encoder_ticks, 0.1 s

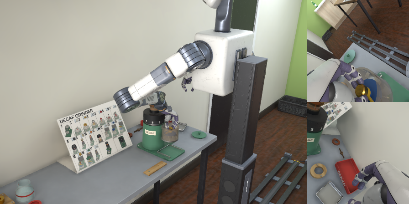R joints -11 48 10 112 66 -67 -27, 437 -371 291, 0 0 -100, 82 57 0, 26, tips 15 26 124, 24 67 125, 7 67 125, -10 40 66, -21 39 60. L joints 48 29 -94 103 67 -44 -38, 328 -24 170, 6 -1 -100, 30 95 1, 20, tips 17 -29 124, 24 -64 125, 7 -64 125, -10 -42 56, -22 -41 51. Torso joints 921. Base. Camera -642 1353 961, 58 -73 -36, -77 -63 3
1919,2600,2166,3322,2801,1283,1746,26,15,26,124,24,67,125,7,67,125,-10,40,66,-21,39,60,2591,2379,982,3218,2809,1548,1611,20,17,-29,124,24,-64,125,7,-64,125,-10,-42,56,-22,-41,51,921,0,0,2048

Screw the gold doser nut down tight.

1916,2599,2168,3325,2800,1283,1747,27,15,26,124,24,67,125,7,67,125,-10,40,66,-22,39,59,2461,2411,1086,3286,2549,1531,1898,24,17,-26,124,24,-67,125,7,-67,125,-10,-42,56,-21,-40,52,921,0,0,2048
